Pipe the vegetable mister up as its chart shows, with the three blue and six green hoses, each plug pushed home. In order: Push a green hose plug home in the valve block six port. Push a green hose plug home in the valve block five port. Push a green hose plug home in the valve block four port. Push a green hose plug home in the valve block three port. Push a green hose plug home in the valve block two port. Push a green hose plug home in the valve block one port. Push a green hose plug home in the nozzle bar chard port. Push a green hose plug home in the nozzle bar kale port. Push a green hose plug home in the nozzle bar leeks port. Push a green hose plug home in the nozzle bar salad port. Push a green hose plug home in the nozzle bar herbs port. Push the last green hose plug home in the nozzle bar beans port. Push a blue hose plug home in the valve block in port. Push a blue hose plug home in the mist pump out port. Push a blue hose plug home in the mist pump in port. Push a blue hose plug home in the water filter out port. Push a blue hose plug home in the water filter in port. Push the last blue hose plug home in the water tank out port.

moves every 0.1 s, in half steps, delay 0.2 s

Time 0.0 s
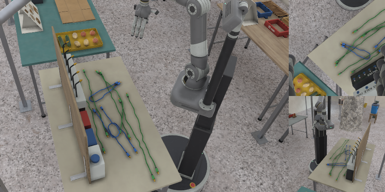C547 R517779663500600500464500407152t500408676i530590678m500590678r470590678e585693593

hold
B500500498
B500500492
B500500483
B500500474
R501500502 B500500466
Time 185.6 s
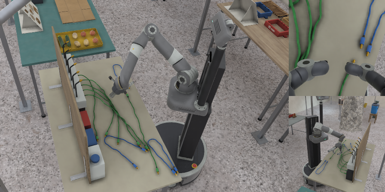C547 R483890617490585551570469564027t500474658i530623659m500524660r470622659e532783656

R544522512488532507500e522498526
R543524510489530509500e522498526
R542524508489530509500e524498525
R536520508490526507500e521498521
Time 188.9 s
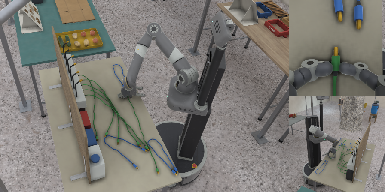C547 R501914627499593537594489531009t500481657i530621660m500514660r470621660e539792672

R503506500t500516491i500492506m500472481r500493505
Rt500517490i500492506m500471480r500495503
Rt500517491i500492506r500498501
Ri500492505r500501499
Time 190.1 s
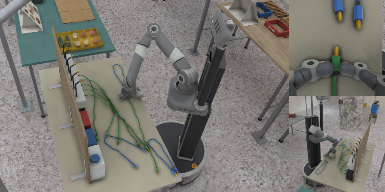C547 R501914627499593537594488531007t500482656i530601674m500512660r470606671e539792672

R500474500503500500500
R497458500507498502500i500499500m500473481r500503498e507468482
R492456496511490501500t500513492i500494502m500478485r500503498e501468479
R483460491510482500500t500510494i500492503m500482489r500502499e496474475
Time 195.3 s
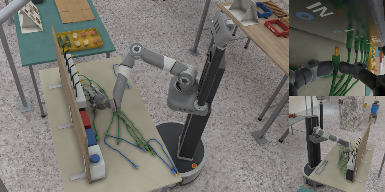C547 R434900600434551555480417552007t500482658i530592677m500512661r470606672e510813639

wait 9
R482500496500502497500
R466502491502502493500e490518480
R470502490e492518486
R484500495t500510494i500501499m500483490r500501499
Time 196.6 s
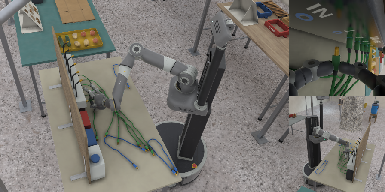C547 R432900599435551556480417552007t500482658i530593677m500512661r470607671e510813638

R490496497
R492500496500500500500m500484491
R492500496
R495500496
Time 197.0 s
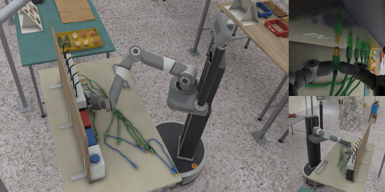C547 R427900598436552557478417552007t500482658i530594676m500512661r470604673e509816636

R496498495
R497496492
R494496492m500483490
R492498493t500512492m500480487
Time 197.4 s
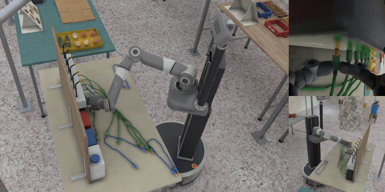C547 R426900597436552557478417551007t500482658i530595676m500512661r470603673e508816635

R489498496t500514491m500477485
R488498494t500516490m500474483
Rt500518488m500472480
Rt500519487m500469477
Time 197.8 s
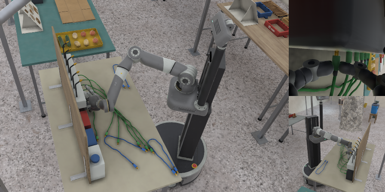C547 R425900596437552557478417551007t500482658i530595676m500512661r470603673e508816634

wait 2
R496498498t500510494m500483490r500502499
R499498498t500501500m500499500r500501500
Rt500498500m500501500
R499500498t500497500m500503500
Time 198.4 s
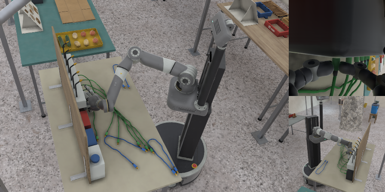C547 R425900596437552557478417551007t500482658i530595676m500512661r470603673e508816634

R498502504498492507500t500496500m500504500r500499501
R500502507495484514500t500494500i500509496m500507500r500506497e512504541
R502502509494480515500t500498500i500516491m500505499r500513491
R499504506494478515500i500517491r500514490
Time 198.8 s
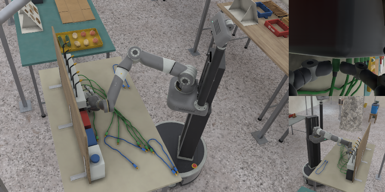C547 R424900596434551555478417551012t500480658i530594676m500515662r470604673e508816635

R499502506494478515500t500501500i500516490r500509494
R501502504494480512500i500513491r500505496
R501502504496488508500i500511492r500507494
Rt500501500i500507494r500508493
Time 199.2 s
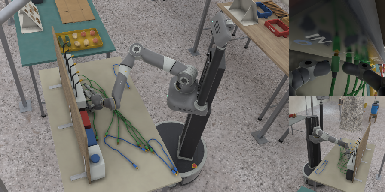C547 R424901597421545542480417552019t500477658i530613666m500520661r470616665e512816645

hold
Rt500504500i500503497m500495499
Rt500500501m500494499
Rt500499500
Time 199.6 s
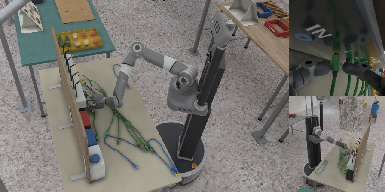C547 R424901597417543537480417552018t500478658i530621660m500520661r470624658e513816648

Rt500499500m500495500
Rm500495500
Rt500501500m500499500
Rt500508496i500501499m500490494r500497503
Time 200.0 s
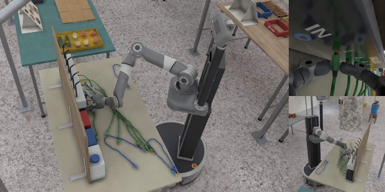C547 R424901597417543537480417552013t500478658i530621660m500514660r470624657e513816648

Rt500515492i500498502m500480486r500493506
Rt500520488i500494505m500473480r500493506
Rt500518489i500492506r500492506
Rt500519490i500492506m500472481r500492506
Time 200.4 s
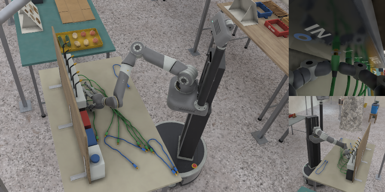C547 R424901597417543537480417552009t500480657i530620661m500512659r470622659e513816648

Ri500494505r500492506
R499500498i500494504r500492505
R496498498i500496502m500471480r500492505
R492498496r500492505
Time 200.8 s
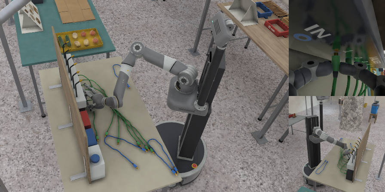C547 R424901597418543537480417552007t500482657i530612668m500512659r470612667e513816648

R488498494r500492504
R487498493
R484498492
R480498490r500495502
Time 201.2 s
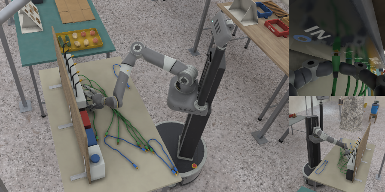C547 R423901597418543537480417552007t500482657i530602674m500513659r470602673e513816647

R477498490e495510494
R480498490
hold
hold
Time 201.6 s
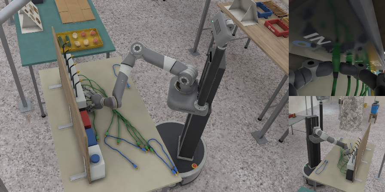C547 R422901597418543537480417552008t500482656i530602674m500513659r470596676e512817647

R495496496
R503496500
R504498499
hold
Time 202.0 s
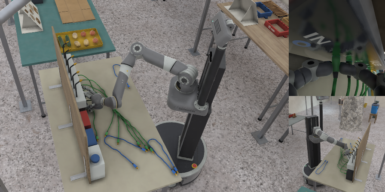C547 R422901597417543536480417552007t500482657i530602674m500513659r470595676e512817647

R502498499
hold
Rt500514492i500505497m500477485
Rt500505498i500502499m500491496
Rt500499500i500501500m500500501
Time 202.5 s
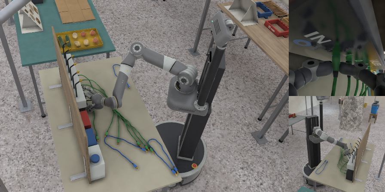C547 R422901597417543537480417552007t500482657i530602674m500513660r470595676e512817647

R500498500t500498500m500502500
Rt500497499m500503499
Rt500496499i500498501m500503499
Rt500492500i500511493m500509500r500514493
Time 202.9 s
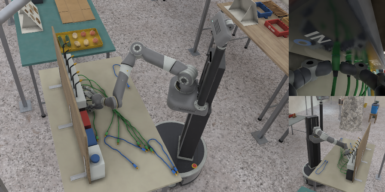C547 R423901596417543537480417552011t500480658i530602674m500514661r470595676e512817647

Ri500514491r500520489
Rt500498501r500522486
Ri500507495m500502500r500515489
Ri500505496r500510492
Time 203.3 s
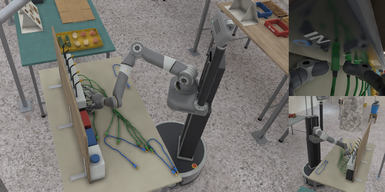C547 R423900597417543537480417552025t500473657i530610669m500522660r470607670e513817647

Ri500505496r500506495
Ri500507494r500504497
R499500498i500507494
R500500500r500501499
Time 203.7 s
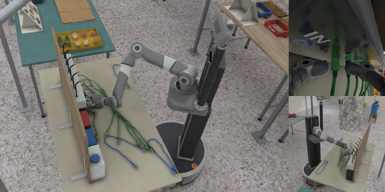C547 R423901597417543537480417552027t500474658i530617663m500524660r470622659e513817647

R507498500i500502498
R516494501i500502498
R530484497497500500500e509488516
R546476490493498498500i500505495e514480522
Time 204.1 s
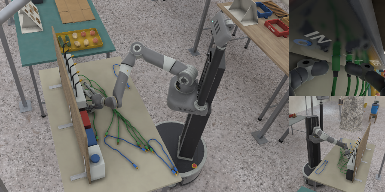C547 R423901596418543536480417552027t500474658i530622660m500524660r470624657e513817647

R555468480489496496500i500506494e518468524
R560466469485494494500i500502498e521462524
R559472462484486489500e527466532
R558480458487478487500e530470535
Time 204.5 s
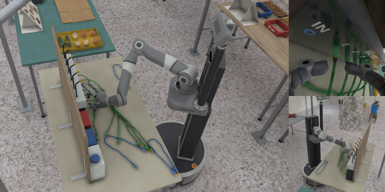C547 R432896594418547532477420556026t500474658i530624657m500524660r470624657e516812651

R558486458489472486500e532472536
R558488453491470484500e533476540
R558488453492468483500e534480537
R556490455492468483500e534482537
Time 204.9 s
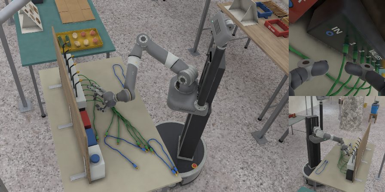C547 R445891585419556515462429559026t500474658i530625656m500524660r470625657e522805659

R556494455492468483500e532484531
R554498456494468482500e528486527
R554500456497468482500e523488520
R554500456497468482500e519488515
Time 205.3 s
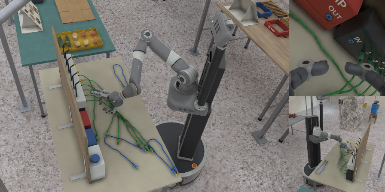C547 R458889574425566493441438551026t500474658i530625657m500524660r470625657e528801666

R553500457498470481500e516486511
R553500457499470483500e512484503
R553502457502468483500e509480498
R554500456504468482500e504478492
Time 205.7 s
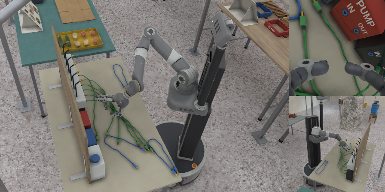C547 R470889564438575477423447536026t500474658i530625657m500524660r470625657e532797669

R554500456504468482500
R553500457504468482500
R552498456505468484500e491486479
R552500456508468484500e485494477
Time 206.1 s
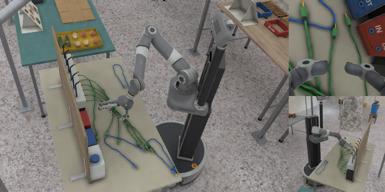C547 R483890555454582466411456515026t500474658i530625657m500524660r470625657e533793666

R553504457508468484500e478500471
R553508457509468486500e473508468
R553514457512468486500e465516464
R551520458512468486500e462520456
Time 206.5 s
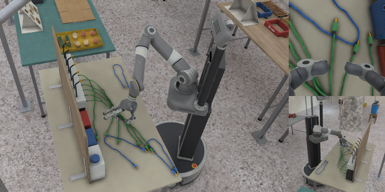C547 R495890545473588462406467490026t500474658i530625657m500524660r470625657e530790661

R551524458511468489500e461520452
R551526458513468490500
R548524461513470490500
R545522463511472491500
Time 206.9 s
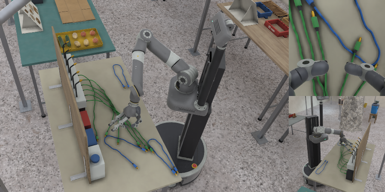C547 R507894536490593466409478465026t500474658i530625657m500524660r470625657e522794651

R535516473511478494500
R522510483508486497500
R511504491
hold
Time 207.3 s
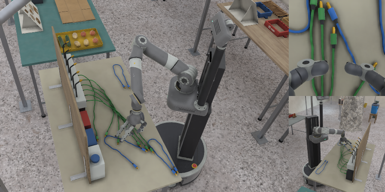C547 R516899528502596474418487445026t500474658i530625657m500524660r470625657e515797639

R498500501500500500500
R500500500
R502502499
R507512490
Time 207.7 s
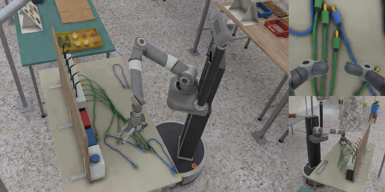C547 R518900527504597475419488442026t500474658i530625657m500524660r470625657e514798637

R510526477
R514538466
R516542465e480528457
R513536475e484526469
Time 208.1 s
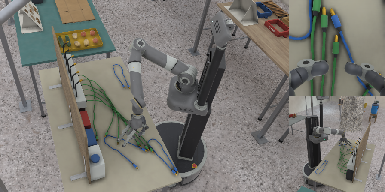C547 R519904524504597475419489442026t500474658i530625657m500524660r470625657e513799633

R503528485
R493520488
R487512487
R481506485
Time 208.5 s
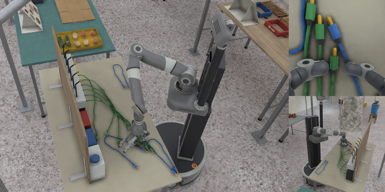C547 R521911519504597476419489442026t500474658i530625657m500524660r470625657e509804626

R477502483
R477500483
R479498486
R489488499t500501500
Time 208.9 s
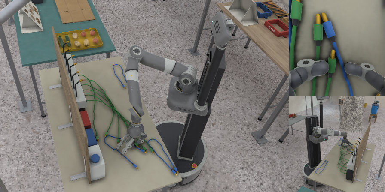C547 R517913515504597475419489442026t500474658i530625657m500524660r470625657e508807623

R499478508
R502472516
R500474520
R499484516
